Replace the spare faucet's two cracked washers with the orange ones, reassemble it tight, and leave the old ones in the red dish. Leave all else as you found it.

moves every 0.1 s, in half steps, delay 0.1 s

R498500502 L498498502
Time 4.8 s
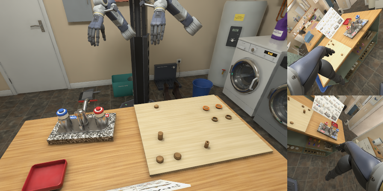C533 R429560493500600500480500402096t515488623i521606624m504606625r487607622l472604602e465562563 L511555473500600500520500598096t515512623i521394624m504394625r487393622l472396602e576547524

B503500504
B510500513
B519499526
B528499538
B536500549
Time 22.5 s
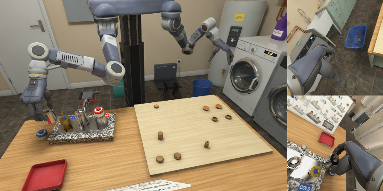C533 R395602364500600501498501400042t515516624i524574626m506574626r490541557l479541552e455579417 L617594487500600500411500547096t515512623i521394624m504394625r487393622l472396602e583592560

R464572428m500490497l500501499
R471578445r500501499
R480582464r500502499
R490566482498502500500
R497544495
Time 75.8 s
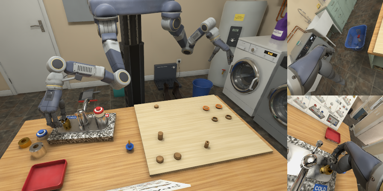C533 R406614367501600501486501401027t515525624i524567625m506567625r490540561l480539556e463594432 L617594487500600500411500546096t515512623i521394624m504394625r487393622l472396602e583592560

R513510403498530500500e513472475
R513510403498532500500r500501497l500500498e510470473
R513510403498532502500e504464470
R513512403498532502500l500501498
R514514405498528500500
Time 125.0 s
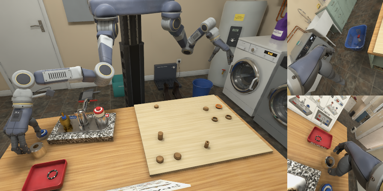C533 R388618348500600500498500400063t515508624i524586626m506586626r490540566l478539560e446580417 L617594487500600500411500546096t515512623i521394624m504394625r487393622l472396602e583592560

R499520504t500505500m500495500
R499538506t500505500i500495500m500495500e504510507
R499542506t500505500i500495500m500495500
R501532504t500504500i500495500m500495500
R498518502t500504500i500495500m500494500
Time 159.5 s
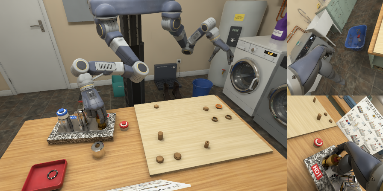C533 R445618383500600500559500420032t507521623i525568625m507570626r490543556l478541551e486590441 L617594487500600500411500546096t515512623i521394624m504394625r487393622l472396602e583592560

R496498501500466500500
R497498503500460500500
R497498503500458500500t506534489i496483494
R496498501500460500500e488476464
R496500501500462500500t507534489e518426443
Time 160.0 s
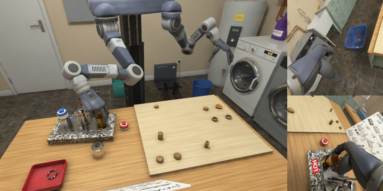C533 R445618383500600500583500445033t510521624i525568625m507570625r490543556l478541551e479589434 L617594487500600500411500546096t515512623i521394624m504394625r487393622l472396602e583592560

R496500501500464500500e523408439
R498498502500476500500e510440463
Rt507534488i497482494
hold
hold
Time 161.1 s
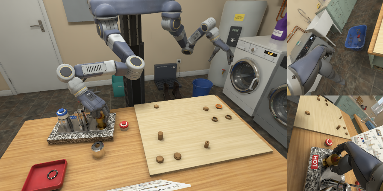C533 R445618383500600500592500460038t511519624i526571626m507572626r490543556l478541551e483576426 L617594487500600500411500546096t515512623i521394624m504394625r487393622l472396602e583592560

R514490491500526500500t502492500i499511500m500509500r500498504l500499502
R519496484500534500500t503494500i499509500r500499504l501498505
R510498473500536500500t504497500i499505500r500498507l501498505e528478508
R501498467500536500500t505503501i499501500l500500502
R498498464500536498500t504507501r500500503l501499502
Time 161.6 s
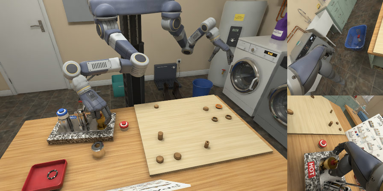C533 R447617378500600500577500436063t514503624i525581626m507582626r490540562l479539556e489572428 L617594487500600500412500547096t515512623i521394624m504394625r487393622l472396602e583592560

R504498464498534498500t502512501r500500502l501499502
R518498471498522500500t502516500r500500502l501499502
R536498486t505519500r500500502l500500502
R542498505t510519500
R538498522t513514500e529496528
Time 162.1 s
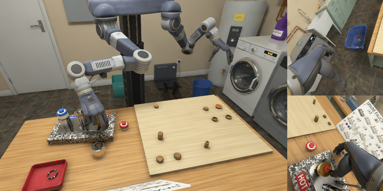C533 R450617371500600500563500422054t505512623i524581626m507582626r490540565l479538559e494570432 L616594487500600500411500547096t515512623i521394624m504394625r487393622l472396602e583592560

R523500538t516505501
R503500540t510497501
R482502531t504494501
R471502519t501492501
R466502505t497490501
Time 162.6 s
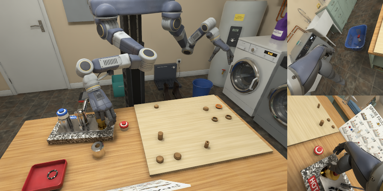C533 R453616379500600499563500422044t524522624i524581626m507582626r490540566l479539559e497571436 L617594488500600500411500546096t515512623i521394624m504394625r487393622l472396602e583592560

R466500493t495489501
R467500483t493489501
R474500473t488492501e478492474
R486500464t485500500e485488479
R501500461t485508500
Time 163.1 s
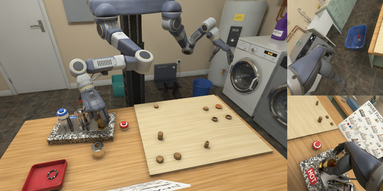C533 R446616377500600500562500421067t527499624i524581626m507582626r490540566l479539559e492570430 L617594488500600500411500547096t515512623i521394624m504394625r487393622l472396602e583592560

R522500470t487515500
R539500483t492517500
R544498503t501517500
R537498520t508515501
R522500534t514507501
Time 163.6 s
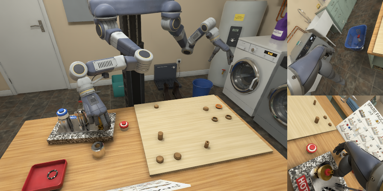C533 R452616372499600499563500422049t500518622i524581626m507582626r490540566l479539559e496570434 L617594487500600500411500546096t515512623i521394624m504394625r487393622l472396602e583592560

R503502540t514498502
R484504536t510491502e501502504
R469504525t508485503
R461506509t503481502
R460506495t497479502
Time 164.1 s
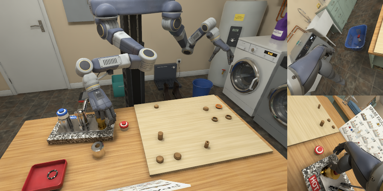C533 R453616380500600500563500422039t524527623i524581626m507582626r490540566l479539559e496571435 L617594488500600500411500546096t515512623i521394624m504394625r487393622l472396602e583592560

R463506482t493479501
R472502474t488486500
R489500468t487497500
R507498466t490504500
R523498472t492509500e506488499
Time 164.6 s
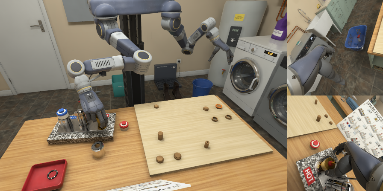C533 R446617375500600500562501421068t516498624i524581626m507582626r490540566l479539559e491571430 L617594487500600500412500547096t515512623i521394624m504394625r487393622l472396602e583592560

R535498484t497512500
R540498503t504513501
R537498520t511513502
R524498534t514509502
R512500543t518504502
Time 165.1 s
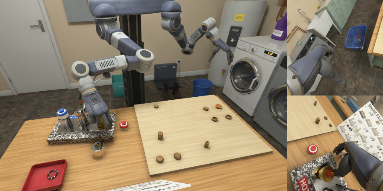C533 R453616373499600499563499423048t497518622i524581626m507582626r490540566l479539559e496570435 L617594487500600500411500546096t515512623i521394624m504394625r487393622l472396602e583592560

R491502541t518493503
R472504529t515485502
R461504509t509481502e483498479
R460504495t502481501
R467504481t498485501
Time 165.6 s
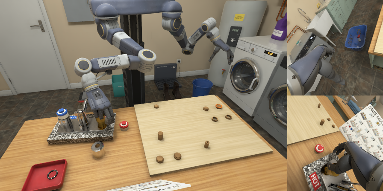C533 R450616380500600500563500422051t529515624i524581626m507582626r490540566l479539559e495571433 L617594488500600500411500546096t515512623i521394624m504394625r487393622l472396602e583592560

R476502475t494492500
R491498467t491499501
R504498464t489506501
R522498469t488512501
R536498480t491518500
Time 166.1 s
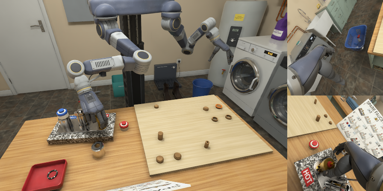C533 R446617374499600500562501421071t517495624i524581626m507582626r490540566l479539559e492571430 L617594488500600500412500547096t515512623i521394624m504394625r487393622l472396602e583592560

R545498500t499519500e526494523
R542498521t508517500e531494528
R529498539t512509501
R511500549500506500500t511499501
R488502546500518500500t508494502
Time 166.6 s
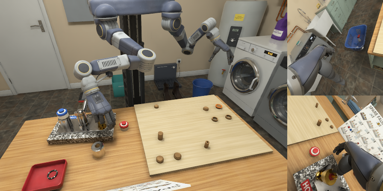C533 R456616376500600500563500422043t513523623i524581626m507582626r490540566l479539559e499571437 L617594487500600500411500546096t515512623i521394624m504394625r487393622l472396602e583592560

R467502536502530498500t505492501
R451502521502536498500t501493501
R446502508500534500500t498495501e495490489
R462500502500522500500t497497501e495492489
Rt498499500
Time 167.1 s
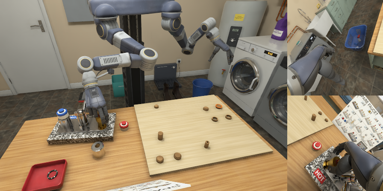C533 R445617383500600500539500408053t517513625i524581626m507582626r490540566l479539559e499570437 L617594487500600500411500547096t515512623i521394624m504394625r487393622l472396602e583592560

hold
hold
R498498500t499505500i500495500m499494500
R498498498
R498498498t500505500i500495500m500494500
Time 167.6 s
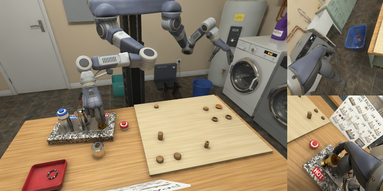C533 R445616383500600500538500408046t515516625i524577626m506577626r490540566l479539559e499570437 L617594487500600500411500546096t515512623i521394624m504394625r487393622l472396602e583592560

R498498500500498500500t500504500i500494500m500494500
Rt500504500i500494500m500494500
R498500500500500500500t500504500i500494500m500494500
Rt500500499i500494500m500499500
Rt500504499i499498499m500497498
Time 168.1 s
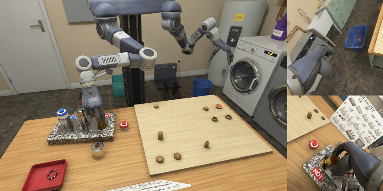C533 R445616383500600500539500408038t515518625i524570626m506571626r490540566l479539559e499570437 L617594487500600500411500546096t515512623i521394624m504394625r487393622l472396602e583592560

Rt501511498i499496499m500495498r500500498l500501498
R497500503500496500500t501514498m500494498r500500497l501500497
R497500503500474500500i500495499l501501497
R498500500500448500500t500512498r500500497l501501497
R498500500500436500500i499494499r500500497e450516460
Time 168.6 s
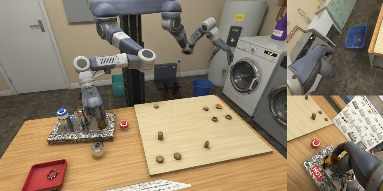C533 R445616383500600500556500417036t515520624i524570625m506571625r490540562l479540556e494573434 L617594488500600500411500546096t515512623i521394624m504394625r487393622l472396602e583592560

R496496501500438500500t500513498m500493498l500500498
R498482500500462498500t501514498i499493499m500492498r500501497l500500498
R498464500t501516497i499492498l500501498
R500438502500498500500r500501497l500501498e503458479
R501424504e515426474
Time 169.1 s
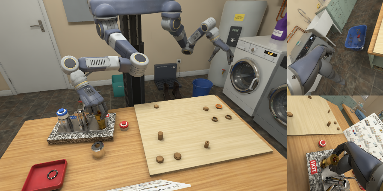C533 R445609383500600500578500438035t515520624i524570625m506571626r490541558l478541552e488570427 L617594487500600500411500546096t515512623i521394624m504394625r487393622l472396602e583592560

R511438512500504500500r500501498l500501499e526426488
R522466526500506500500e539442510
R538504541500510500500e557450534
R553536552500512500500e566462557
R558556557500514500500e566492575
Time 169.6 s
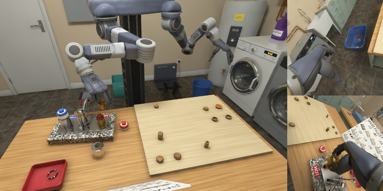C533 R453604391500600500573500432035t515520624i524570625m506571626r490542556l478542551e500555432 L617594487500600500411500546096t515512623i521394624m504394625r487393622l472396602e583592560

R553564556500516500500e558512583
R551566552500516500500e550514587
R548568549500514500500e543520591
R535570539500512500500e527526576
R523568528500508500500
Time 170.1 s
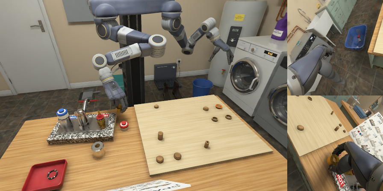C533 R467623404500600500563500423035t515520624i524570625m506571626r490542556l478542551e513559455 L617594488500600500411500546096t515512623i521394624m504394625r487393622l472396602e583592560

R511554514
R501536504
R498518500
R498504500
hold
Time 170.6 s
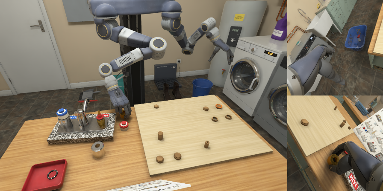C533 R468631406500600499563500422035t515520624i524570625m506571626r490542556l478542551e513563458 L617594488500600500411500546096t515512623i521394624m504394625r487393622l472396602e583592560

hold
R498502500t500512498i499495499m500494498r500501499
Rt500504500i500498500m500498500r500501500
Rt500499500i500501500m500501500r500499500
Rt500498500i500502500m500502500r500499500
Rt500497500i500503500m500503500
R498496500t500496500i500504500m500504500
R496476499t500495500i500508500m500507500r500500503l501498502
R491456496t500497500r500499504l500499503e501480487
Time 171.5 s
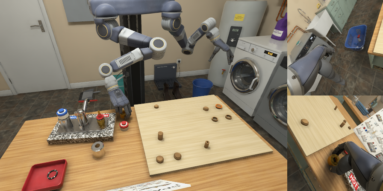C533 R468631406500600500563500422045t515515625i524574626m506575626r490542556l478542551e513562458 L617594487500600500411500546096t515512623i521394624m504394625r487393622l472396602e583592560

R474442477t500499500r500499507l500498506e491482461
R454436457e472490430
R438438444t500501500r500499504l500500503e460492413
R433442439r500500502l501500502e451490410
R433444437r500500502e446488416
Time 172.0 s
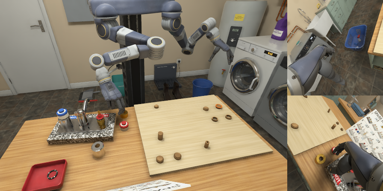C533 R458615396500600500563500422051t515514625i524580625m506580626r490540564l478539558e506559440 L617594487500600500411500547096t515512623i521394624m504394625r487393622l472396602e583592560

R436448443e444482424
R449458456l500500501
R464470469
R480486484
hold
